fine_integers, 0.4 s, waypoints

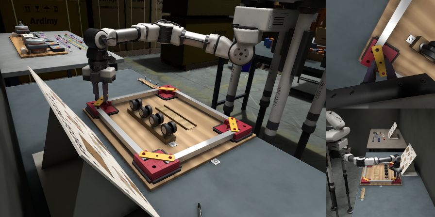R 844 -42 60, 0 0 -100, -86 51 0, 23. Base. Camera 917 778 420, -34 -83 -45, -93 36 5
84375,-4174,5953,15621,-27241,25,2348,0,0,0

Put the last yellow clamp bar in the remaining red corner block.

84371,-4251,4962,15621,-27240,42,0,-2,2,0
